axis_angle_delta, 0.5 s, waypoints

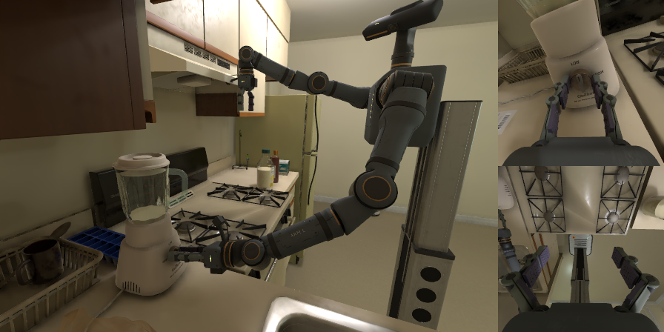R 626 7 490, 0 0 -100, 0 -100 0, 106. L 620 508 88, 98 7 -19, 2 -96 -27, 39. Camera 232 966 479, 36 -91 -23, -93 -37 1

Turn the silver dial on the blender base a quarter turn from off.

right position: 0.1 0.1 0.0; rotation: -0.78 0.63 -0.05 0.1; gripper: 10.6
left position: 0.1 0.2 -0.2; rotation: -0.19 0.70 0.69 0.5; gripper: 2.9
